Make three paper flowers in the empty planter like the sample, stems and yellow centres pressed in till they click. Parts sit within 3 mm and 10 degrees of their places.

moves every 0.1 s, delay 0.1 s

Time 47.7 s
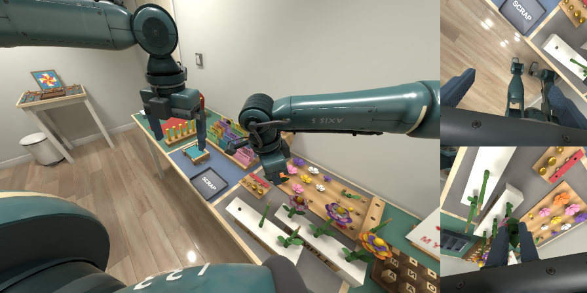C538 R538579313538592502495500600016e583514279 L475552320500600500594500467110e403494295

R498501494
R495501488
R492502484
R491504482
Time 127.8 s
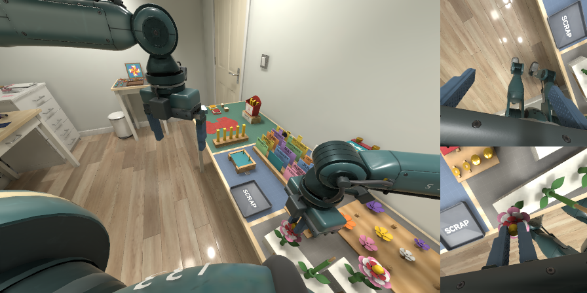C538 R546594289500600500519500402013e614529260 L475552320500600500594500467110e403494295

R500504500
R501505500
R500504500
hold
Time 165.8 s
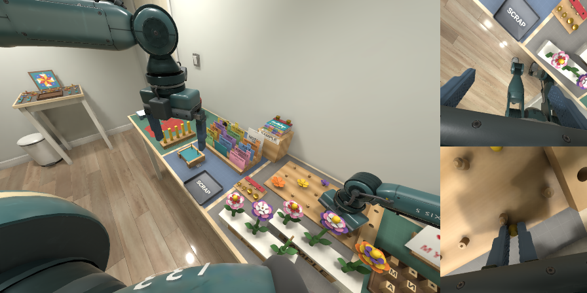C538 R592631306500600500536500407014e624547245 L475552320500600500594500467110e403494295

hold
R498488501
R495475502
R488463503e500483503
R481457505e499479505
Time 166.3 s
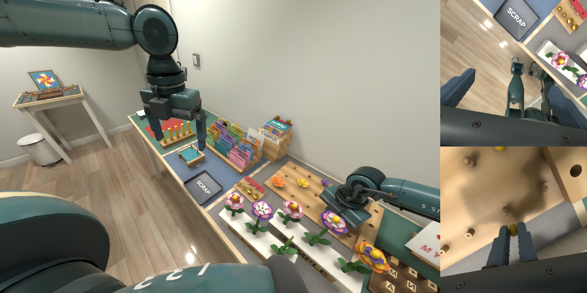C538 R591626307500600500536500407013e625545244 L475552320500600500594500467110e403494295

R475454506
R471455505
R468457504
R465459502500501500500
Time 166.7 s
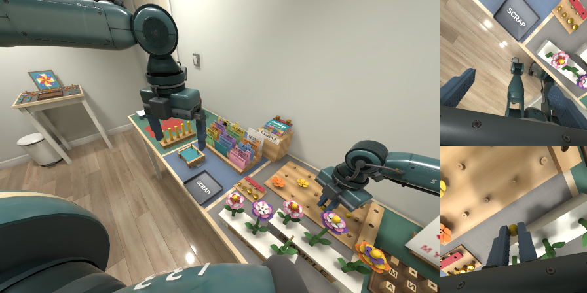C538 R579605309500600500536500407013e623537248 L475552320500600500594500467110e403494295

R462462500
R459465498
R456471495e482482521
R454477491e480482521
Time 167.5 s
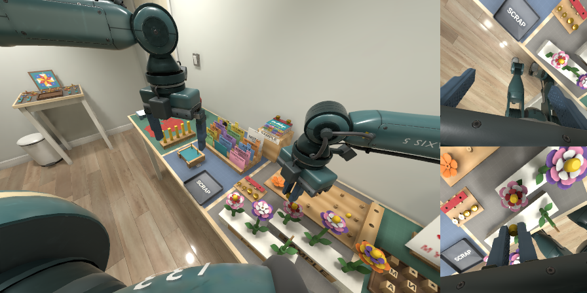C538 R545583303500600500535500406013e609523264 L475552320500600500594500467110e403494295

R463493486
R474491492
R487493497
hold
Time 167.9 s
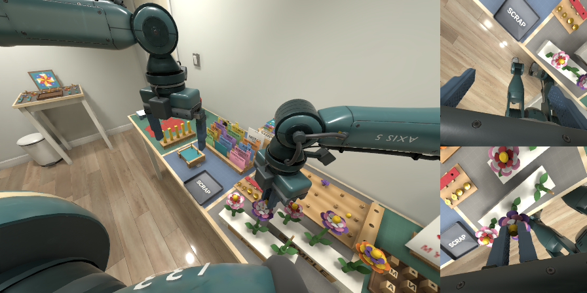C538 R528579297500600500535500406013e599520272 L475552320500600500594500467110e403494295

hold
hold
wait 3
R500501501
hold
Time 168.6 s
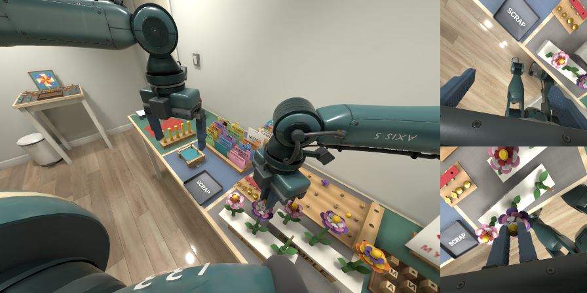C538 R527579297500600500534500406013e599520272 L475552320500600500594500467110e403494295

hold
hold
R498502499
R497504498
R496507498
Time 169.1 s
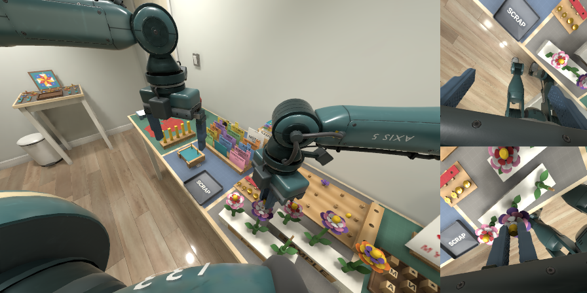C538 R527580297500600500535500406013e598520272 L475552320500600500594500467110e403494295

R497507499
R498505499
R499503500
R500504500
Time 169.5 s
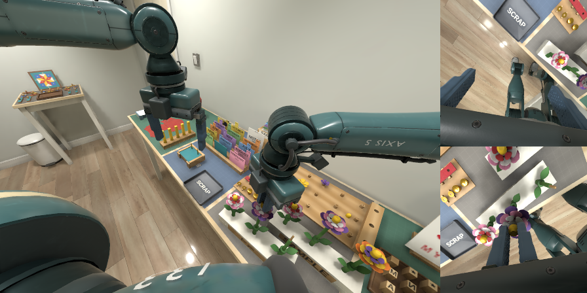C538 R526582296500600500534500406013e597521273 L475552320500600500594500467110e403494295

R500505500
R500504500
hold
hold
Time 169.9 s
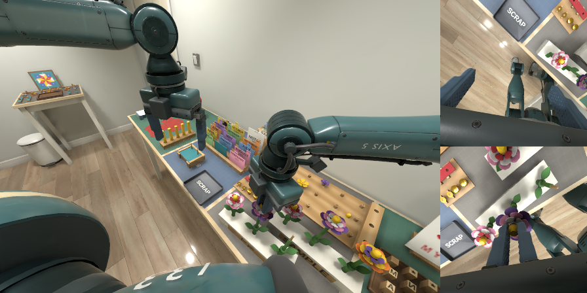C538 R526584296500600500534500406013e597522274 L475552320500600500594500467110e403494295

hold
R500500500500500500510
R500500500500500500509
hold
hold
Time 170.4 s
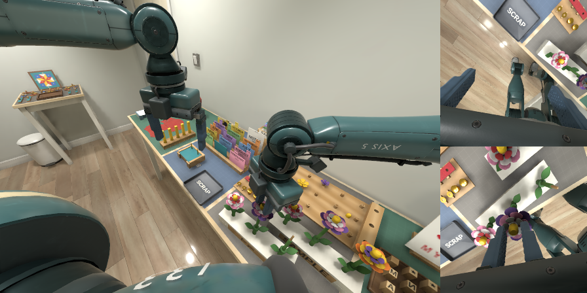C538 R526584296500600500534500406022e597522274 L475552320500600500594500467110e403494295

R500497500
R500491500
R501490500
R501493500
hold
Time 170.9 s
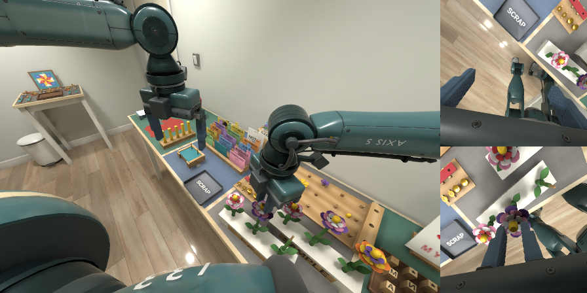C538 R526581296500600500534500406022e598521273 L475552320500600500594500467110e403494295

hold
R500500500500500500478
hold
hold
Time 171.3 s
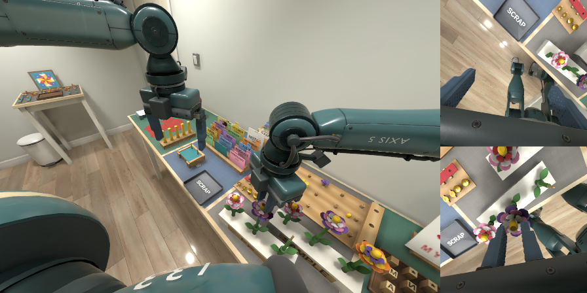C538 R526581296500600500534500406021e598520273 L475552320500600500594500467110e403494295

hold
hold
hold
hold
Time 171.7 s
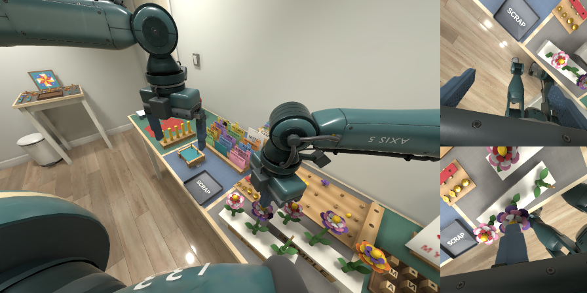C538 R526581296500600500535500406000e598520273 L475552320500600500594500467110e403494295

R500503500
R500506500
hold
R500502500
hold
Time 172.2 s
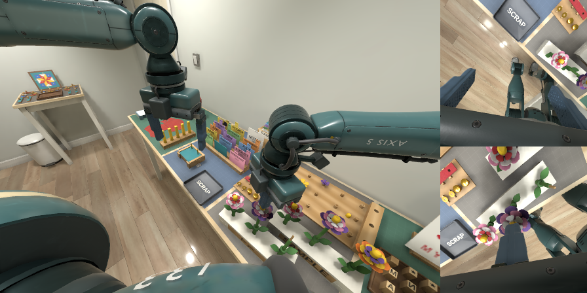C538 R526582296500600500534500406000e598521273 L475552320500600500594500467110e403494295

hold
R500506500
R500510500
R500513500
R501516500
R501518500
R501519499
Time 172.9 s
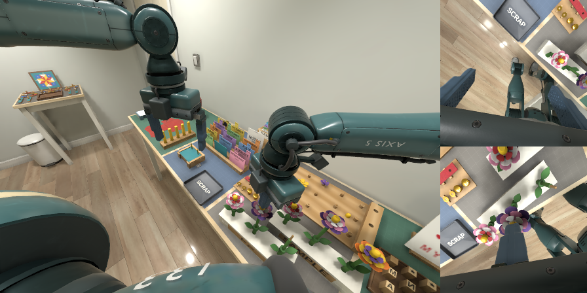C538 R526582297499600501534501406000e598521274 L475552320500600500594500467110e403494295

hold
R501518500
R501510500e499501501
R500503499
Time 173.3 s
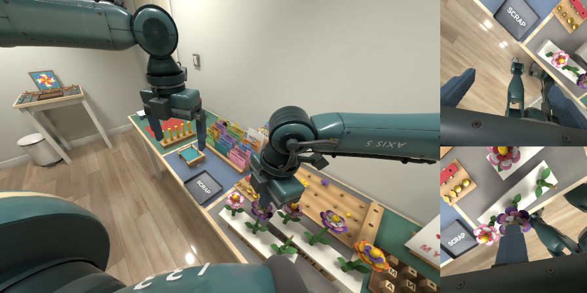C538 R526582297499600501534502406000e598522274 L475552320500600500594500467110e403494295

R500502500
hold
R500502500
hold
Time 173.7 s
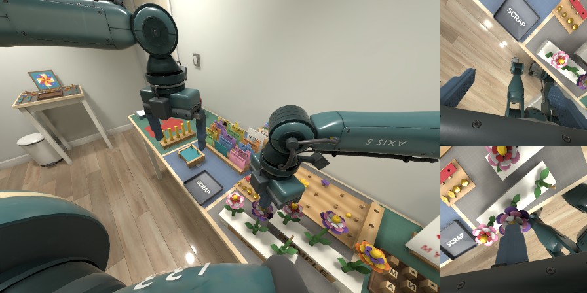C538 R526582296500600500534500406000e598520273 L475552320500600500594500467110e403494295

R500500500
R501493501
R503487504500502500500
R508490512500505500500
R514501521500508500540
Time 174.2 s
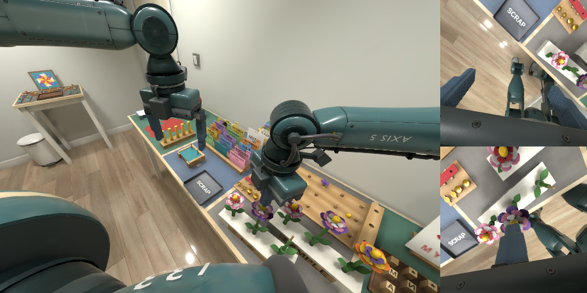C538 R527579297500600500534500406000e598519273 L475552320500600500594500467110e403494295

R520513529500509500540
R524522533500510500540
R524527535500510500540
R524530535500509500540
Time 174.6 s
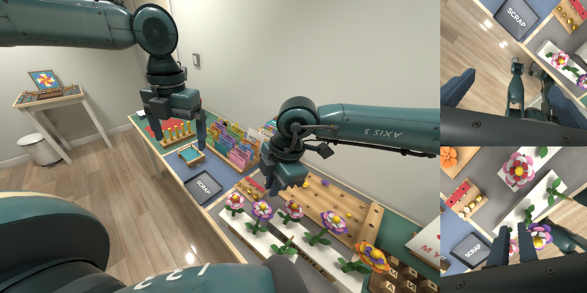C538 R534583308500600500521500402018e600523272 L475552320500600500594500467110e403494295

R524531534500509499535
R523531533500509500500
R523531533501509500500
R523532533501509500500
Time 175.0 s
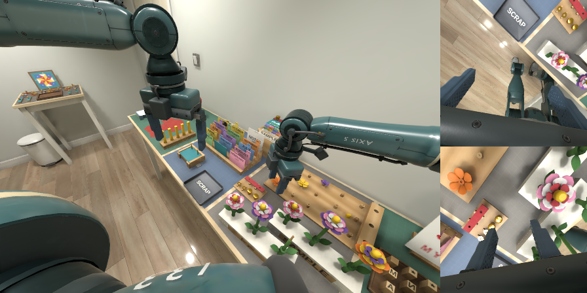C538 R545596323500600499507499400054e600531274 L475552320500600500594500467110e403494295

R523532533500510500500
R523532534500510499500
R522530533501509499500
R521528531501508500500
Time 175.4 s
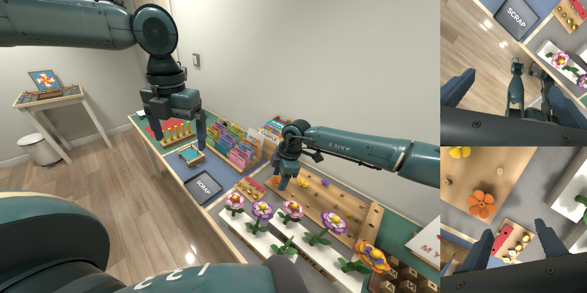C538 R555610337500600499493499400062e596540277 L475552320500600500594500467110e403494295

R517522525501505500500
R512515518501502500500
R505507510
R501502504
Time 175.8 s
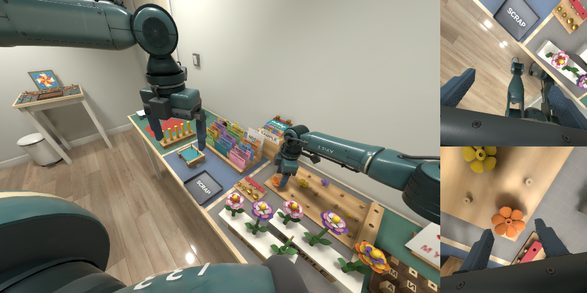C538 R562620348500600499485499401062e588547280 L475552320500600500594500467110e403494295

hold
hold
hold
hold
R499509501
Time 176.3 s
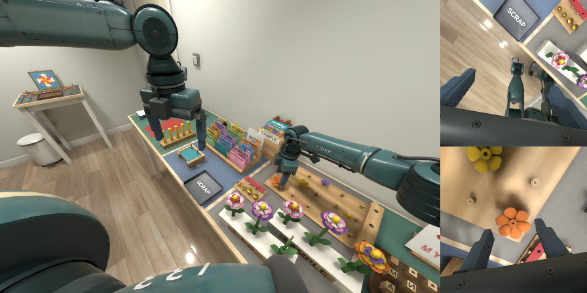C538 R563620349500600500485500401062e588548281 L475552320500600500594500467110e403494295

R499518502500501500500
R499518501
R500512500
hold
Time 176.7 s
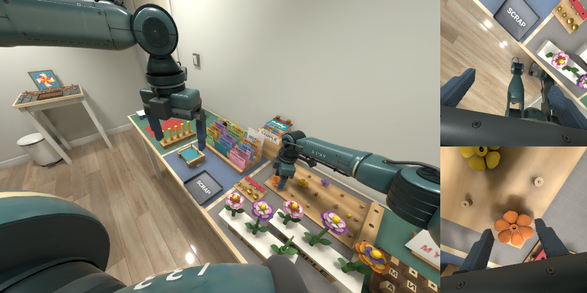C538 R562626349500600500484500401062e585551281 L475552320500600500594500467110e403494295

R500502500
hold
R500500500500500500497
R500500500500500500496
hold
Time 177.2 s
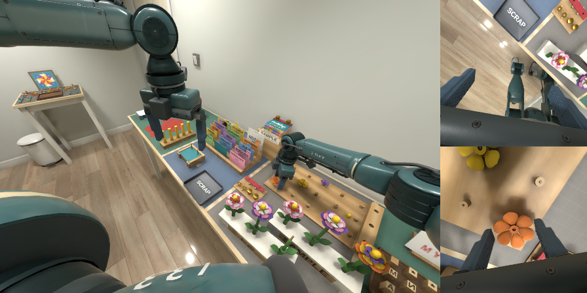C538 R562627350500600500484500401058e585551281 L475552320500600500594500467110e403494295

R500500500500500500497
hold
R500500500500500500497
hold
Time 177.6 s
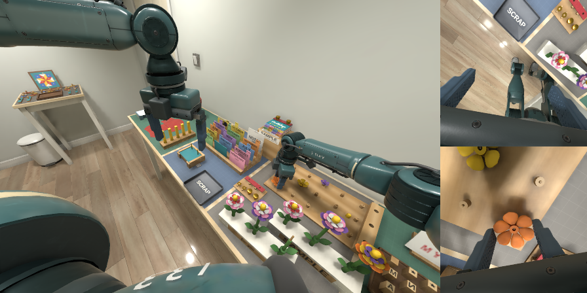C538 R562627350500600500484500401053e585551281 L475552320500600500594500467110e403494295

R500500500500500500497
hold
hold
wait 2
R500488498
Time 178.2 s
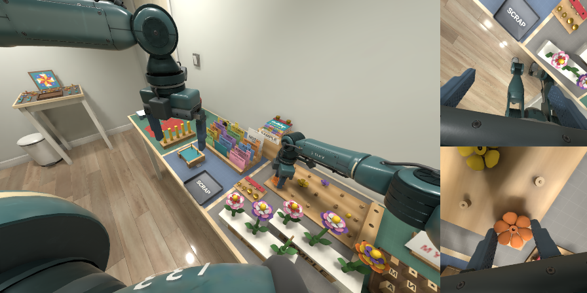C538 R562627350500600500484500401050e585551281 L475552320500600500594500467110e403494295

R499475495500498500500
R496464486500495500500e521473493
R493459476500492500500
R491458468500490500500
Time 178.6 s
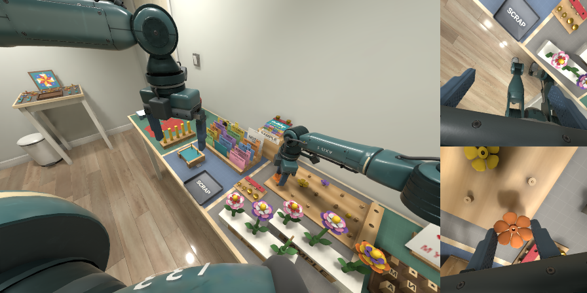C538 R562618347500600500487500401050e590545279 L475552320500600500594500467110e403494295

R489460464499490500500
R487462460499490500500
R486465458499490501500
R487469455499490501500
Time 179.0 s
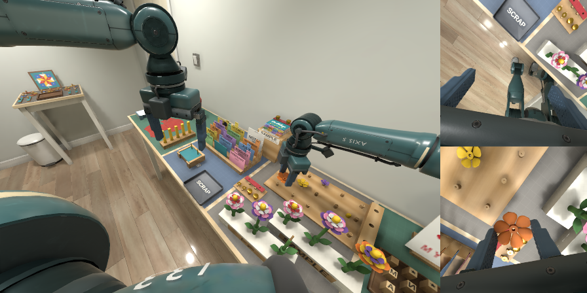C538 R557601332501600500502500400050e602533273 L475552320500600500594500467110e403494295

R487471454499490500500
R485474452499489500500
R484478451499489500500
R485484451500490500500e510487486
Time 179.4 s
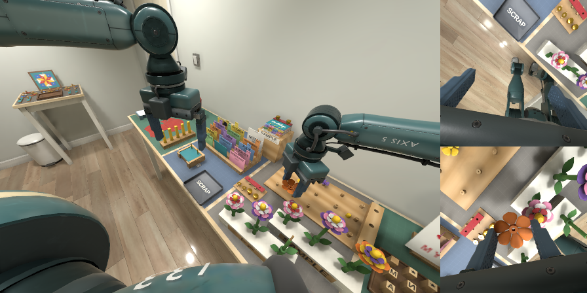C538 R551588312500600500518500402050e609526265 L475552320500600500594500467110e403494295

R486489453499491500500e509489488
R488498462499494500500
R492504474
R496505486
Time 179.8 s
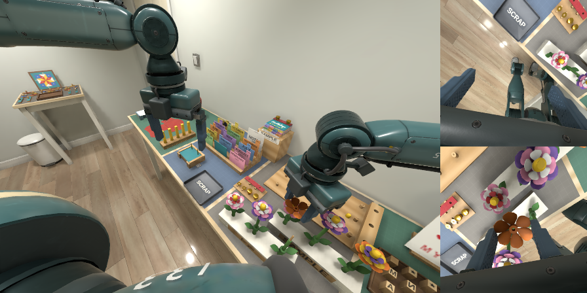C538 R546583295500600501529500404050e613522260 L475552320500600500594500467110e403494295

hold
hold
hold
R497502495
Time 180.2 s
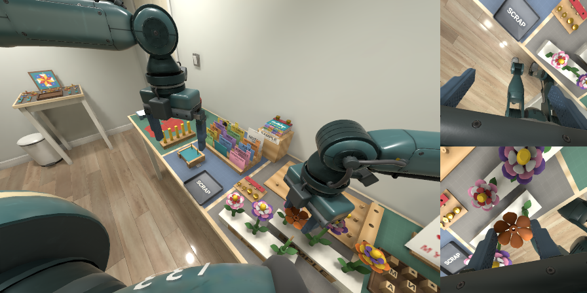C538 R545585290500600500530500405050e613522260 L475552320500600500594500467110e403494295

R495503489
R495505485
R495507485
R496507489
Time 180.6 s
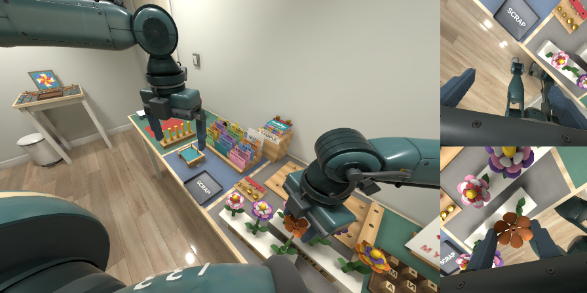C538 R543587285501600500530500405050e613523260 L475552320500600500594500467110e403494295

R497505493
R498504496
R499503498
R500504500
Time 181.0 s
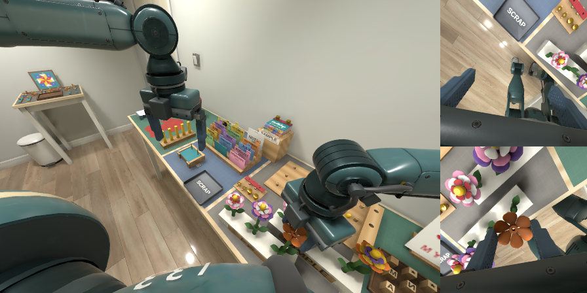C538 R542589282500600500530500405050e613524261 L475552320500600500594500467110e403494295

R500506500
R500510500
R500512500
R500511500
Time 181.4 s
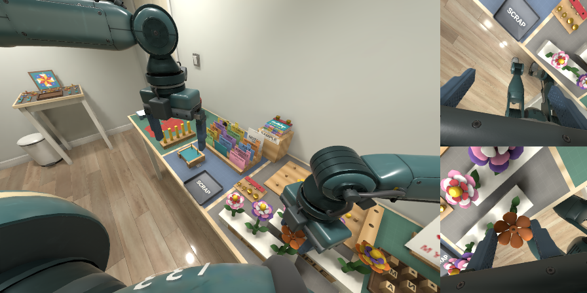C538 R542592282500600500530500405050e613525261 L475552320500600500594500467110e403494295

R500509500
R500505500
R500502500
hold
